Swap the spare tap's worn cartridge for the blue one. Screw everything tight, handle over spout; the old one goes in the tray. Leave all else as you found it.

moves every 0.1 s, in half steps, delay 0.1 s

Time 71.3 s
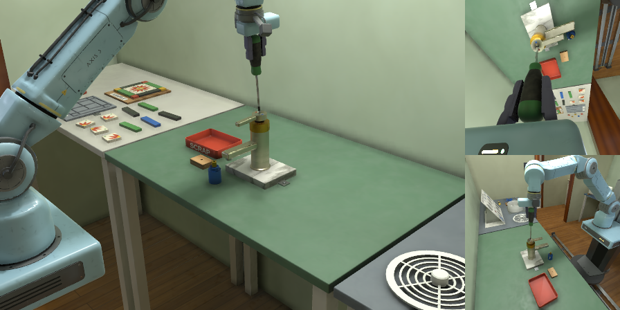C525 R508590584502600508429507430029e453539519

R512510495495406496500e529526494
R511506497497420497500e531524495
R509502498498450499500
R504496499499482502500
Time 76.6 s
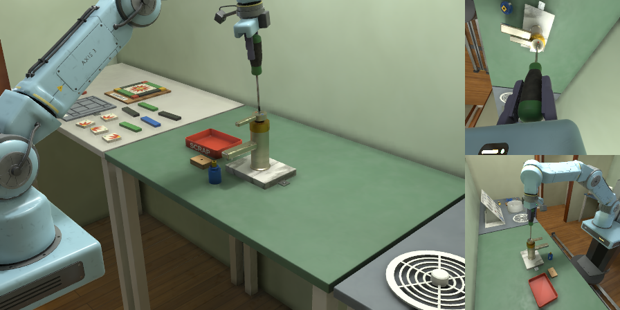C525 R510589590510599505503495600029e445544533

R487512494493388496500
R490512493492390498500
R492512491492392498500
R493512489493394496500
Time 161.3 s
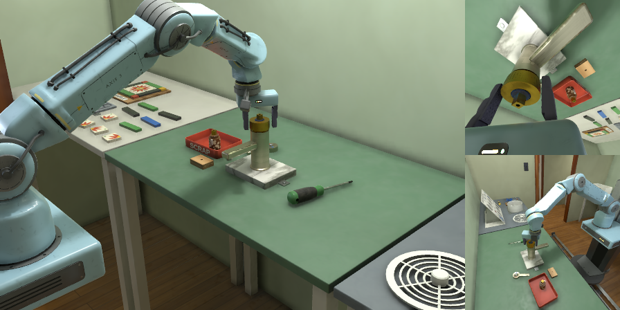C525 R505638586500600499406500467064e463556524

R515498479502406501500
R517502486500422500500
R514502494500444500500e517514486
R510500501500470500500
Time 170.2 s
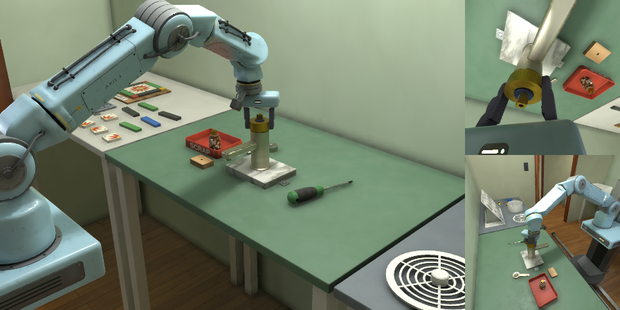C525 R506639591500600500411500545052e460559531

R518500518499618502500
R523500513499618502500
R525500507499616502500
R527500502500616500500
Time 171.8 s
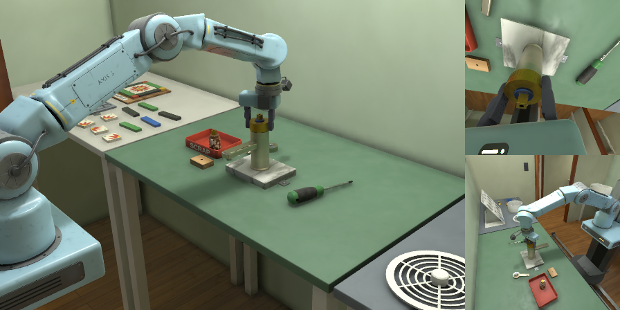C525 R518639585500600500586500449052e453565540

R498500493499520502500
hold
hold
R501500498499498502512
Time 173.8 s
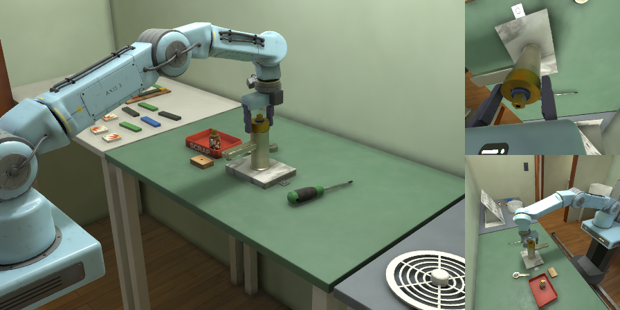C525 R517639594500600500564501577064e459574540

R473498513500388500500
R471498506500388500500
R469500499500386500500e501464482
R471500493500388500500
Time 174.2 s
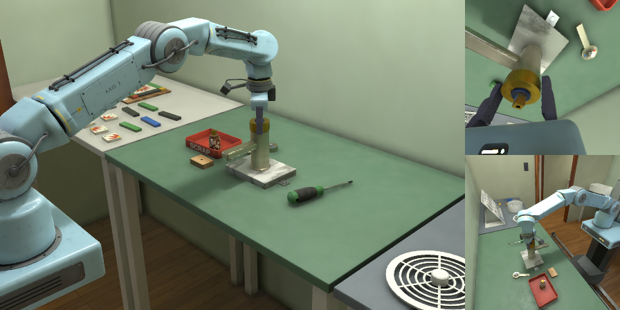C525 R511639596500600499483501599064e458568538

R473498486500388500500
R476500482500388500500
R482498478502386501500
R487500473502390501500
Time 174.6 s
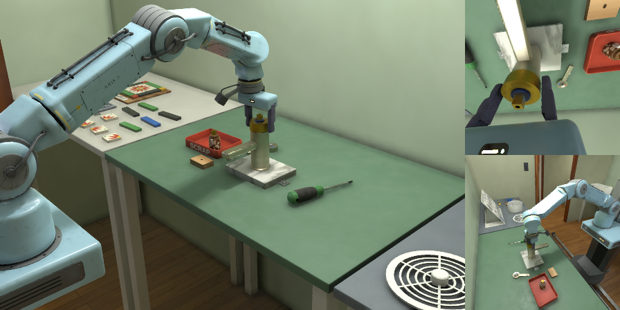C525 R506639592500600500414500551064e459560532

R492500472500390500500
R498498472500392500500
R504498472500394500500
R510500472500394500500
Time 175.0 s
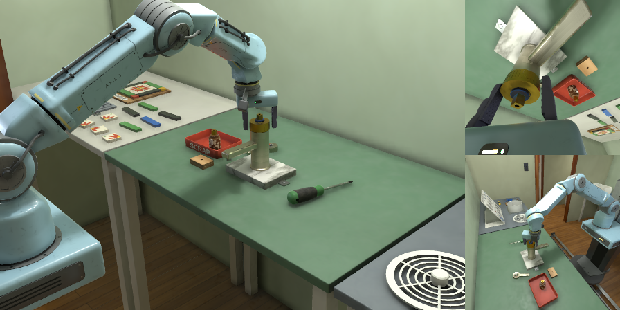C525 R505639586500600500404500471064e463556524

R513500477500402500500
R515500486500418500500
R515500492500436500500
R511502499500464500500
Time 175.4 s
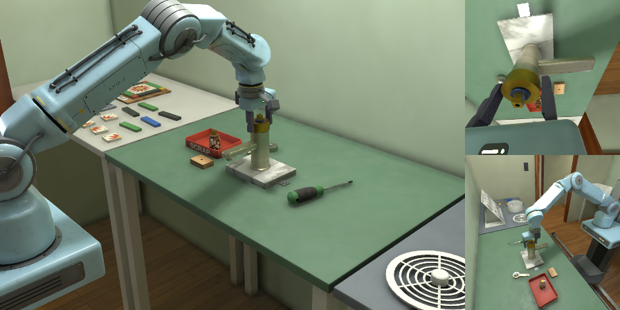C525 R508639582500600499440500420064e466557520

R505500504500490500460
R503500503500498500460
R502500501500500500460
R500500500500500500460
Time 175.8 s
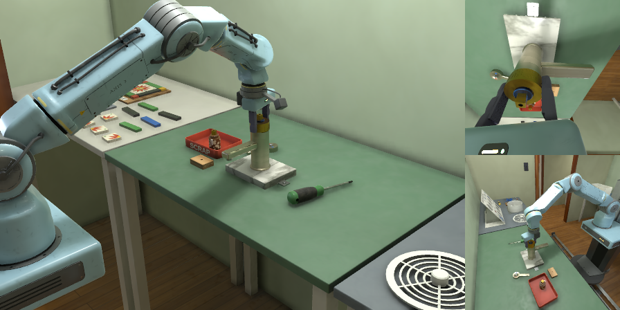C525 R509639583500600500444500417052e467558520

R500500500500500500490
R500500500500502500490
R498500499500506500490
R495500503500522500500
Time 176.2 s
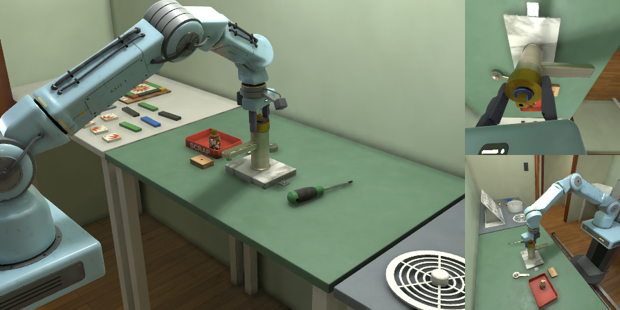C525 R509639583500600500443500418052e467558520

R492500506500546500500e496500505
R490502512500574500500
R489502516500594500500
R492502521500602500500
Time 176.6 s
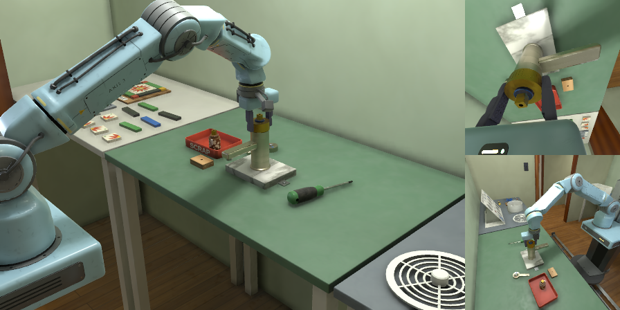C525 R506639586500600500406500467052e464557523

R496502522500604500500
R502502521498606499500
R506502523498608499500
R511502520498612499500
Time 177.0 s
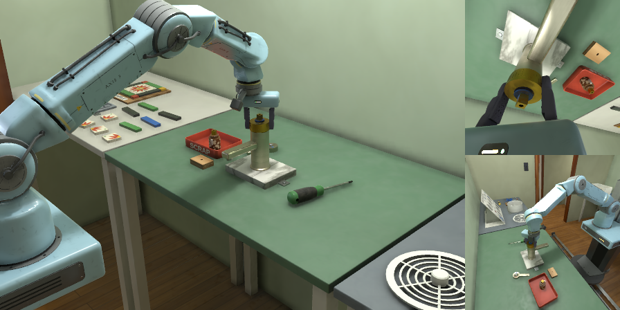C525 R506639591500600500407500536052e460559530

R515502519500616500500
R521502515500618500500
R524502509498614501500
R526502504498616501500
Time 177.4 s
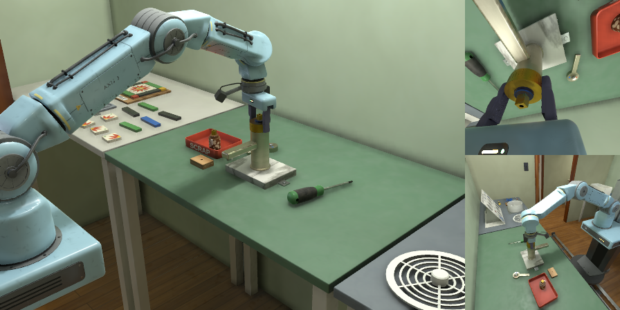C525 R510639595500600500468500595052e458565537

R528502498498618499500
R525502493498614499500e507524506
R525502487498612499500
R522502483498612499500
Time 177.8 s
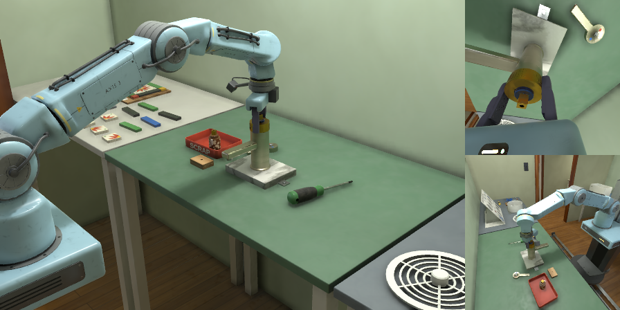C525 R516639594500600500553500585052e458570539

R516502480498608499500
R513502477498606501500
R507502475498604501500
R504502474498606501500
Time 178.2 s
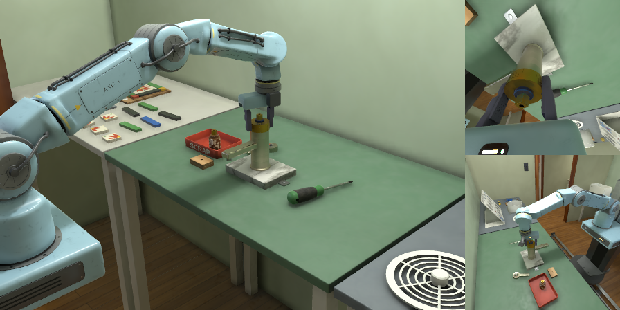C525 R519639590500600500598500519052e457569539

R497502474499604502500
R494502477499604502490
R493502481499586502490
R493502488499562502490
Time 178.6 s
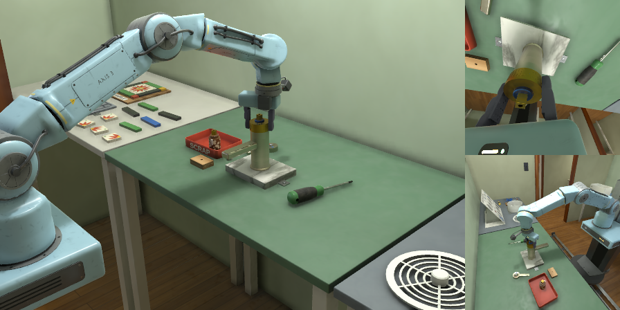C525 R518639585500600500587500451053e454565540

R496502493500536500500
hold
hold
hold
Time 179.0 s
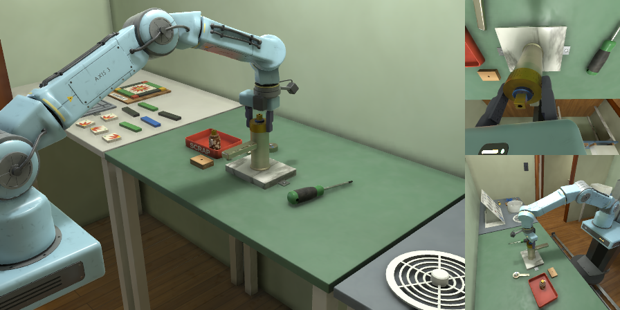C525 R517639584500600500579500438052e453564541

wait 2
R502500499499502502510
R502498499
R505496497500502500500
R503496497
hold
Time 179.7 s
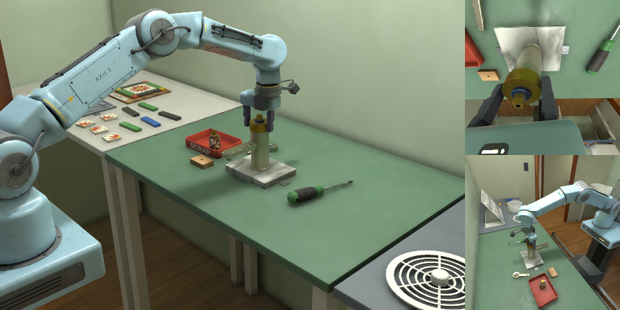C525 R518638584500600500578500438062e453564540

hold
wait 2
R499500502
R497500503
hold
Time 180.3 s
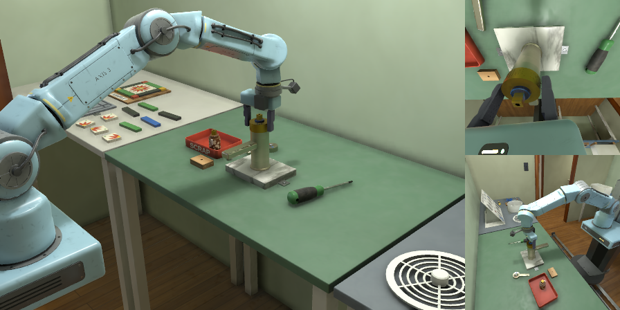C525 R518638584500600500578500438062e453564541

R498500501500500500460
R499500502500500500460
R499500502500500500460
R500500500500500500460
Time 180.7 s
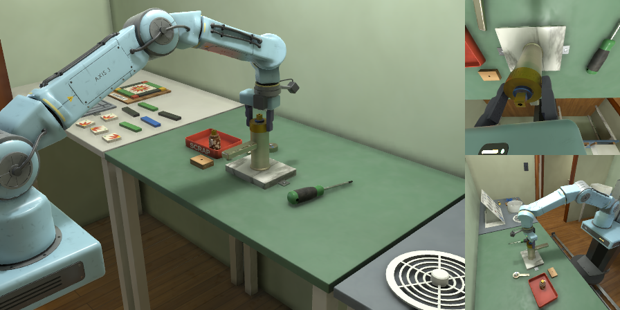C525 R517638584500600500578500438053e453564541

R500500500500500500490
R500500500500500500490
R501500498500502500490
R499500498500514500500
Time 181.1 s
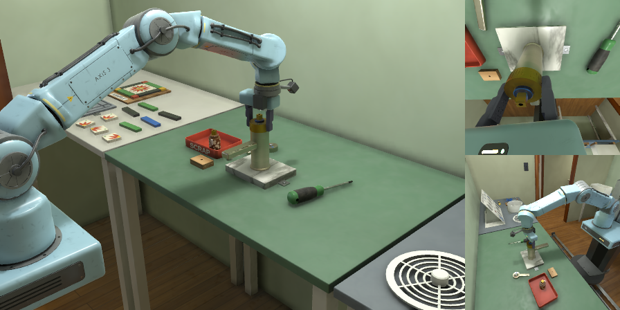C525 R517638584500600500578500438052e453564541

R497500495500528500500
R493500494500548500500
R490500491500560500500
R490500493500552500500
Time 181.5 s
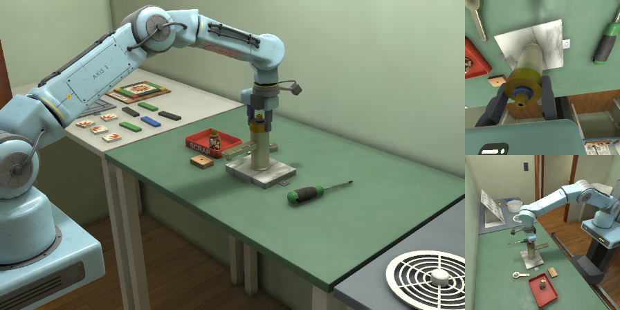C525 R516638583500600500556500417052e450562542

R495500496500536500500
R499500498500524500500
hold
hold
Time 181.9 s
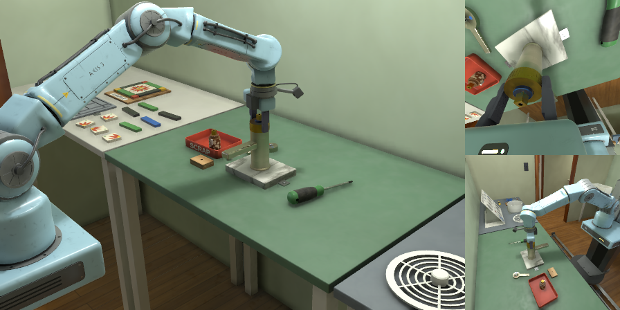C525 R515638583500600500542500409052e448561543

hold
R502500499499504502510
R502498499
R503496497500502500500
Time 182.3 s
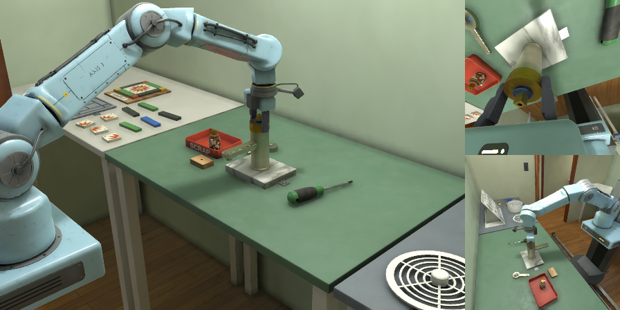C525 R515638582499600500541500409062e449562543

R501498496
hold
R501500498
hold
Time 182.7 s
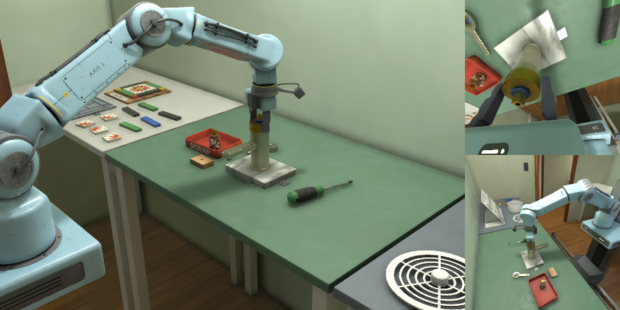C525 R515638582500600500541500409062e449561543

hold
R499494502
R499484502
R501462502503498497500
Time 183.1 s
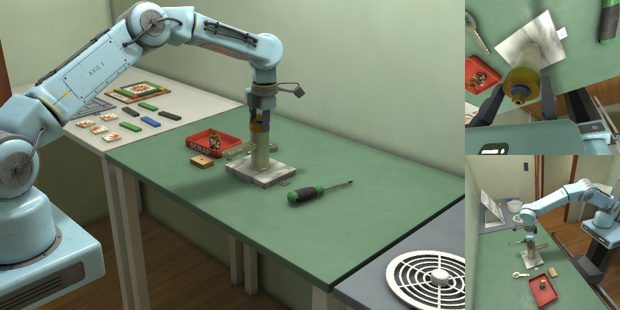C525 R515636582500600500541500409062e448561542

R502446509504498495492
R505438526507496490500
R510446551511494484500
R514482573512492481500
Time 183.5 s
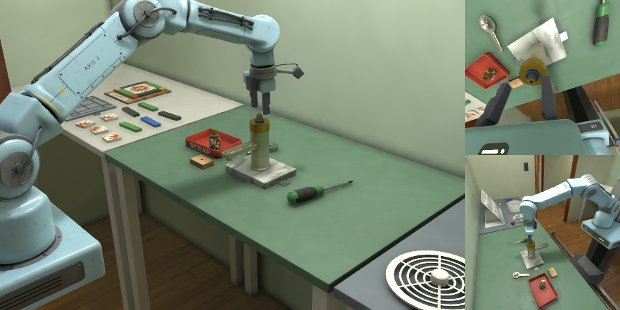C525 R517624588508600506544502410054e446556542

R515522588513492477500
R517558591516492475500
R519580585516490475500
R519596577516490475500e496580534
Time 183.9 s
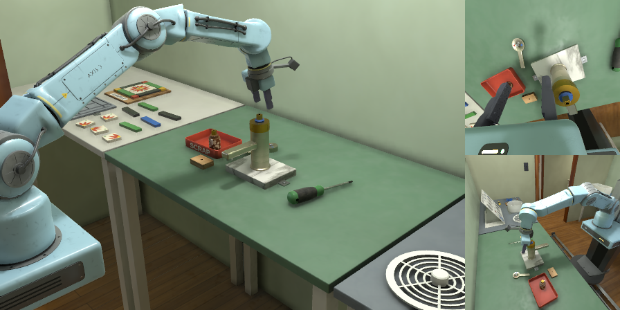C525 R521633607524596516550502414054e446569549

R517604568514492473500e486586540
R516598553514494475500e483584535
R513592541513492479500e488578526
R512570524509494484500e490560518
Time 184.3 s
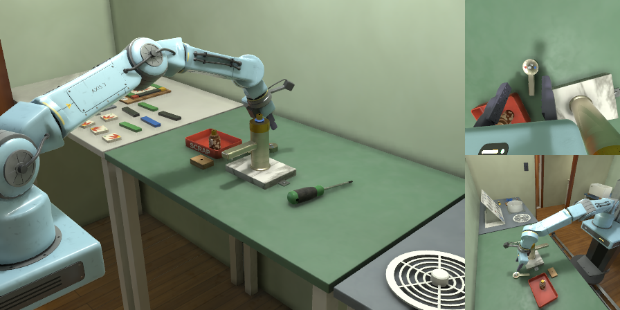C525 R525657620540587528556501417054e443587556

R507544512505498489500
R503522505
R502506501501498498500
hold
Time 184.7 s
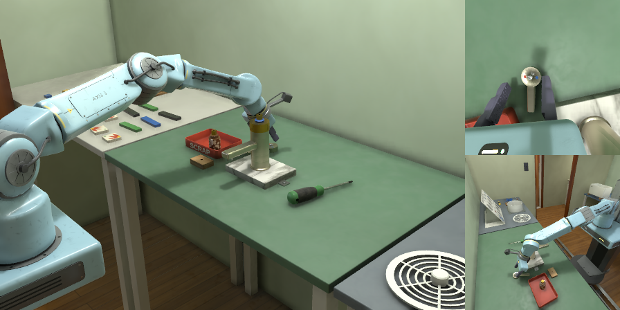C525 R525660621543585529557500418054e442592557

R500502500
hold
hold
hold
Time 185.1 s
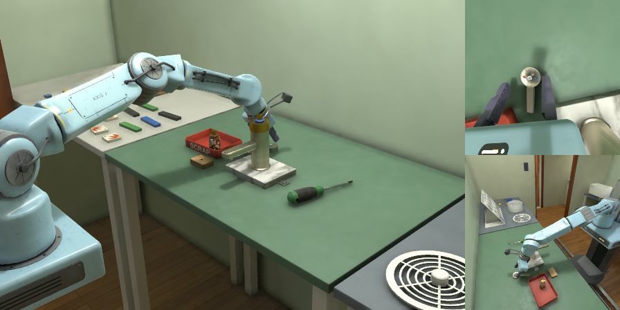C525 R525661621543585530557500418054e442592557

R499506502
R501514504502500499500
R504524507
R506532508
R506534508
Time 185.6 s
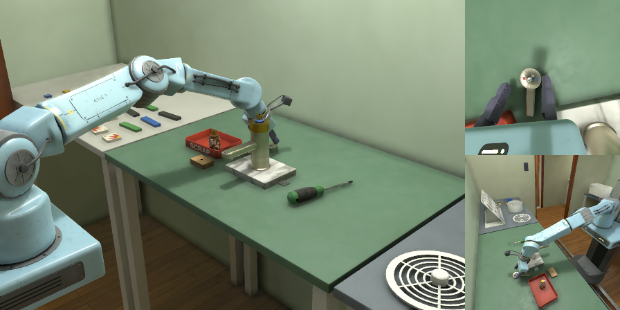C525 R526664622544585531557500418054e444598557

R504530507
R502520507
R501510504
R499502502
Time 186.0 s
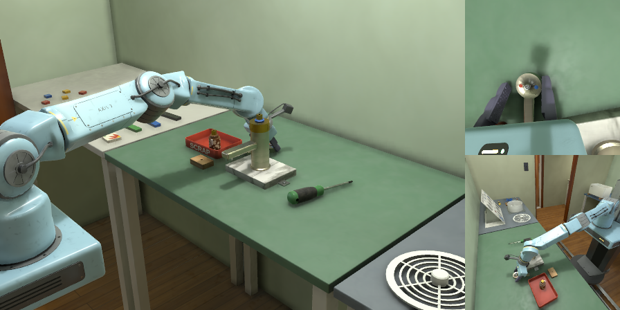C525 R527670623544585530557500418054e446604555

R500502500
R500502500500500500460
R500500500500502500460
R500500500500500500460
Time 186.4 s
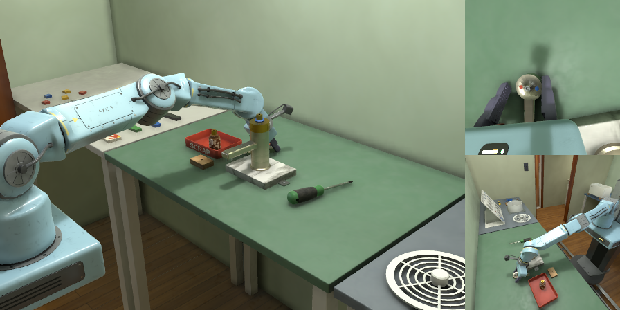C525 R527670624544585530557500418048e446605555

R500500500500500500460
R500500500500500500490
R500500500500500500490
R500500500500500500490
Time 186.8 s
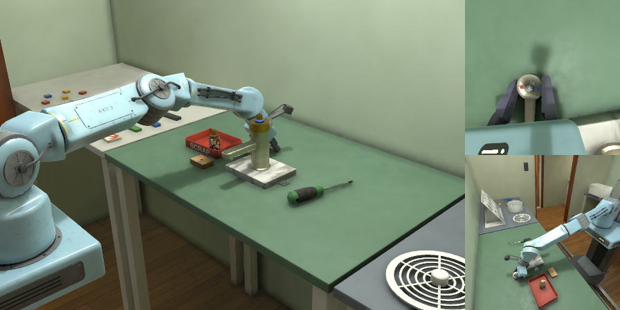C525 R527670624544585530557500418039e446605555

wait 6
R498494501
R497482503
R494454505500498500500
R491428502499494502500
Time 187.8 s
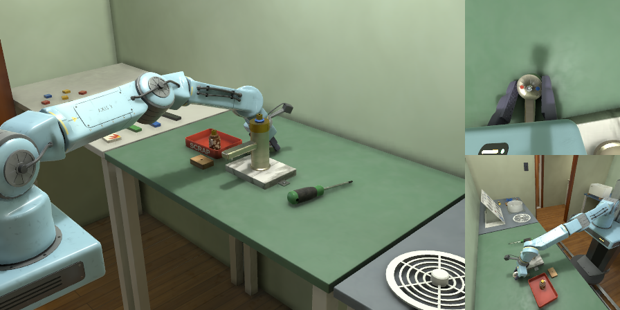C525 R526668624544585530557500418039e445601556

R488402492499490502500
R487388480498486501500
R483384466498484501500
R481392451499484504500
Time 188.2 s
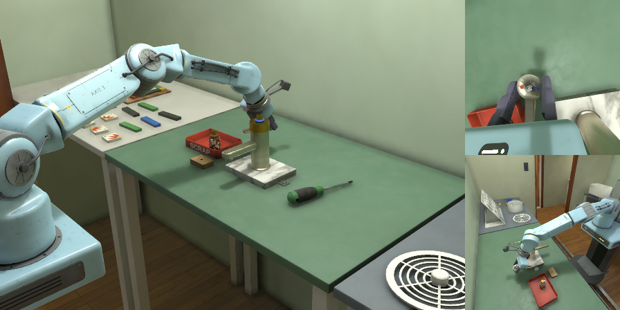C525 R524646621541585533564500423039e440577555

R479400431499482504500
R479414417499482504500e482376447
R477430401499482502500
R477450395499482502500
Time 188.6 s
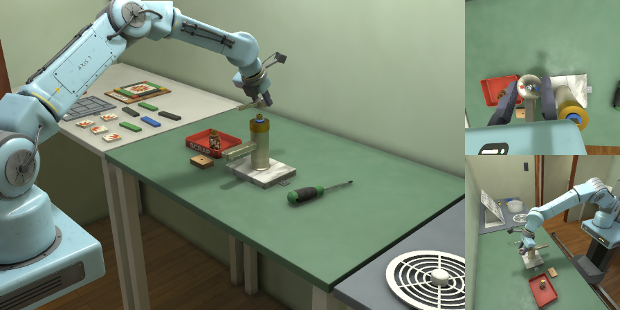C525 R518625605534586538574501432039e436548543

R481478396499486502500
R486504408499490502500
R492518437498494501500
R499520462
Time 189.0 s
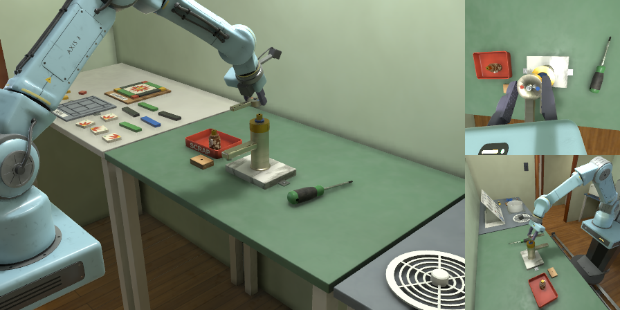C525 R514622585530586541580501440039e438535530

R498514485
hold
R501498498
hold
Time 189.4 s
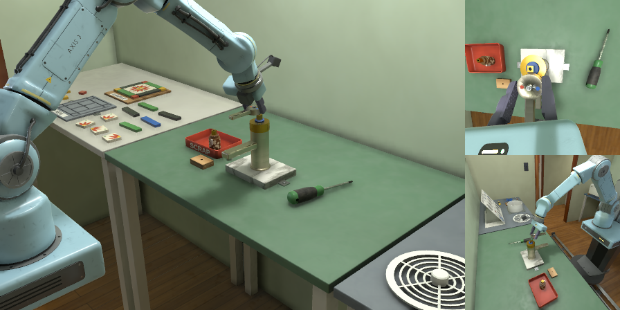C525 R514624581529586541580501440039e439535529

hold
hold
hold
R505502506
R507504512500498500500
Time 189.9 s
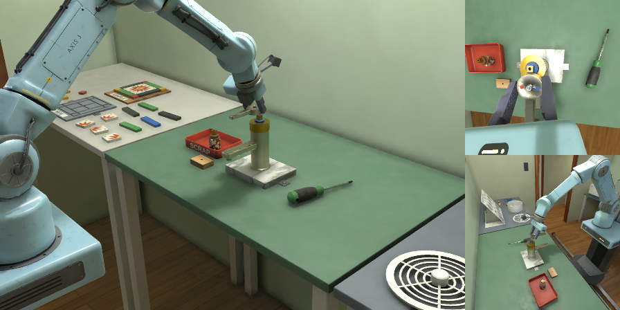C525 R514624582529586541580501440039e439535529

R511508520
R514510523500498500500
R513512520
R509512513502498501500
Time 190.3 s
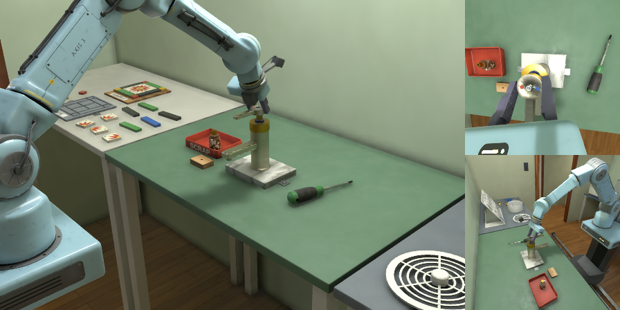C525 R517626586529587541581501442039e441539532

R505512506
R502514501500500500500
R500516500
R500516500
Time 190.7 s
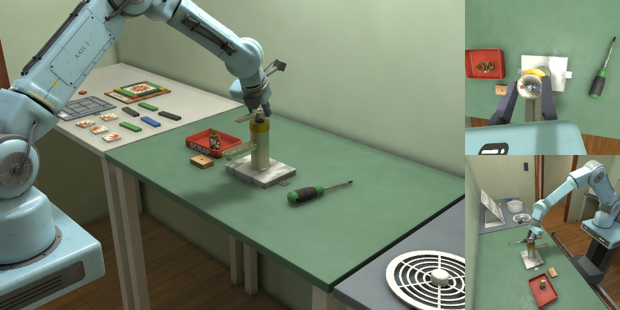C525 R517629587529586541581501442039e443541533

R500510500
R501508498
hold
hold
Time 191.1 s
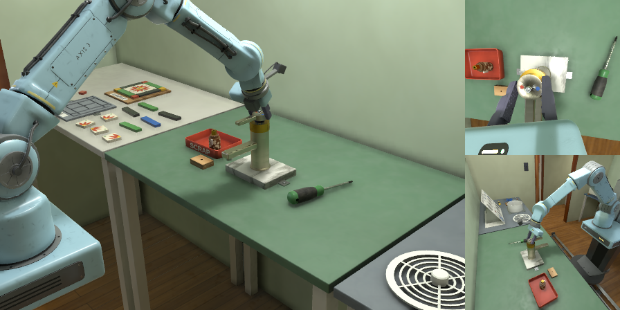C525 R517630587528586542581502442039e443542532

R501506498498500499515
R502504499
R504500499
R502496499
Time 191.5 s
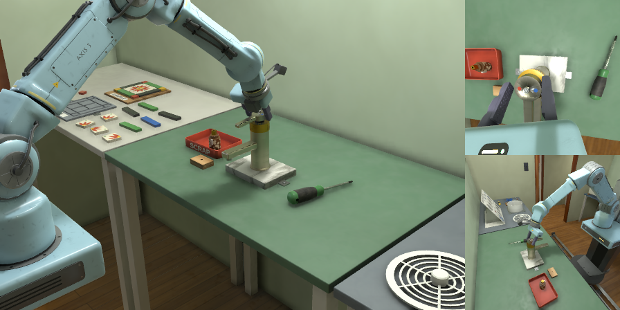C525 R518631587529586541581501442054e443542533

R502496499
hold
R500500500
hold
R498500499
R499494498
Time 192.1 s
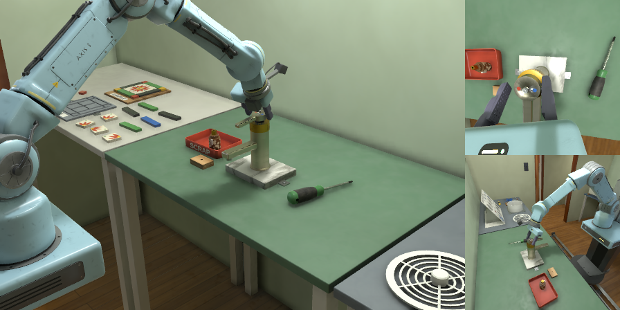C525 R518630587529586541581501442054e443542533

R499486498
R498470493
R498454485499504502493
R508448467499508502500
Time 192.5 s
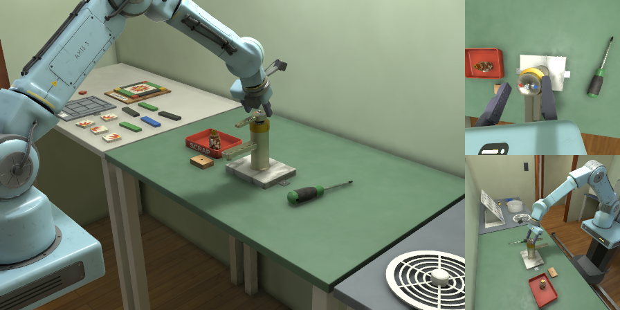C525 R518626585529586541581501442054e441538531

R520454447497512503500
R534482429496514505500
R540512416495516503500
R544542415495518503500
